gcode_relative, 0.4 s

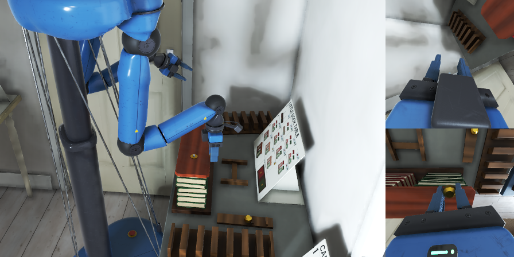R 336 -230 249, 0 -1 -100, -33 -94 1, 29. L 430 228 368, 81 0 -58, -58 0 -81, 43. Base. Camera -271 -1291 1209, 36 74 -57, 90 -43 2

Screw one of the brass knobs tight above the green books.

T1 G91 G1 X-52.3 Y51.2 Z5.7 A0.1 B0.2 C13.7 S21.1
